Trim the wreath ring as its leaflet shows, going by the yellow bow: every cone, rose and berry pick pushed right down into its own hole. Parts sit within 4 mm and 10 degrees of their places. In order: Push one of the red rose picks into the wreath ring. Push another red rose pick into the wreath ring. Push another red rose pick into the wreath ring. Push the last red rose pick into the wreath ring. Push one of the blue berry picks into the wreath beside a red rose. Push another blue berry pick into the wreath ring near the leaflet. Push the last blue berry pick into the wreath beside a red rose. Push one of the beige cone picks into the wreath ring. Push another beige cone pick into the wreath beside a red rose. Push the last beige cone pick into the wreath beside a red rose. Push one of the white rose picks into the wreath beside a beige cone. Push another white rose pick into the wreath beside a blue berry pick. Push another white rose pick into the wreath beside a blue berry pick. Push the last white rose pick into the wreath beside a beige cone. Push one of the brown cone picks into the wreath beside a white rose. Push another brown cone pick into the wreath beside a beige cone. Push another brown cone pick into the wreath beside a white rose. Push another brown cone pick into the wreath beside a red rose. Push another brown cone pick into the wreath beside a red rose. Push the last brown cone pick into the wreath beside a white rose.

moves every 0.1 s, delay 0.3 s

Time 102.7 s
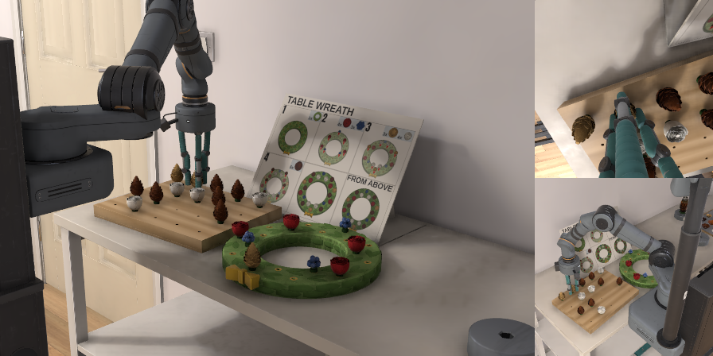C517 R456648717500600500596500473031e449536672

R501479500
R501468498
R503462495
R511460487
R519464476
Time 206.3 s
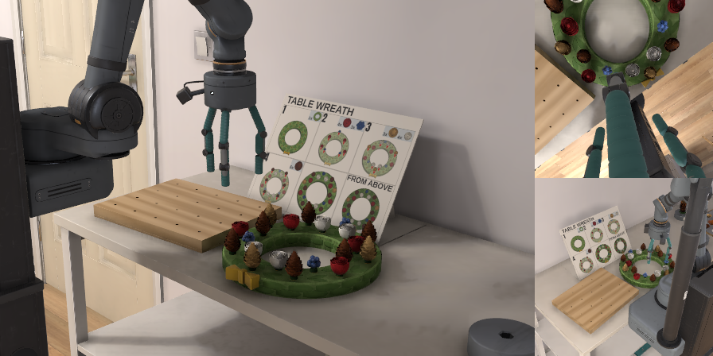C517 R484611612501600501577500436098e445501585

hold
hold
hold
hold
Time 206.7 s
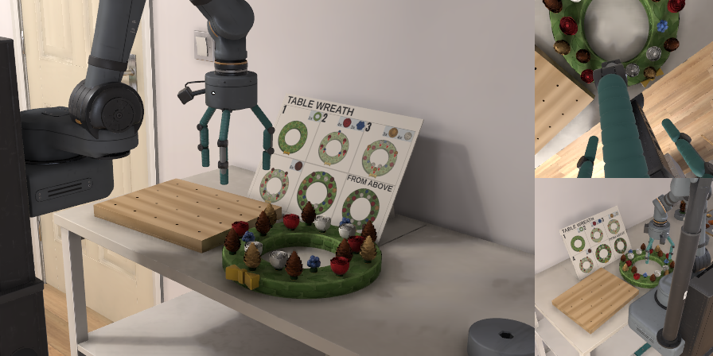C517 R484611612500600500577500436128e445501585

hold
hold
hold
hold
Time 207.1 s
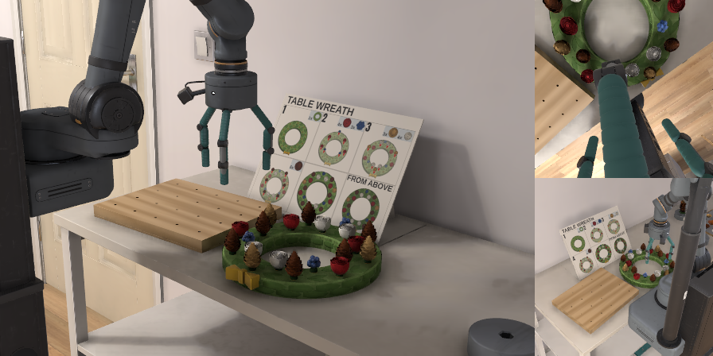C517 R484611612500600500577500436128e445501585

hold
hold
hold
hold
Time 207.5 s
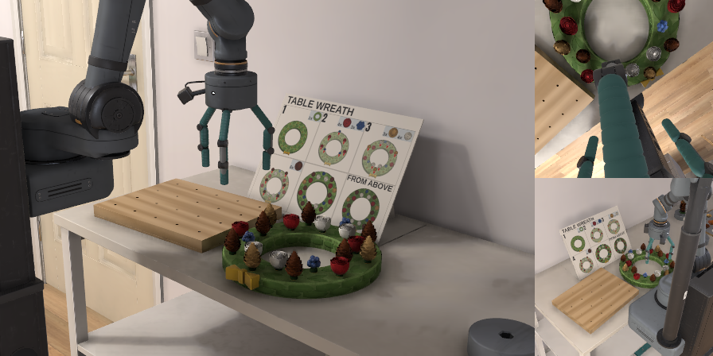C517 R484611612500600500577500436128e445501585

hold
hold
hold
hold
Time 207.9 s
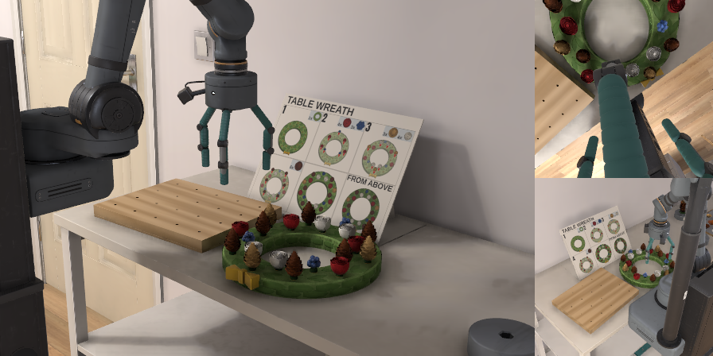C517 R484611612500600500577500436128e445501585

done
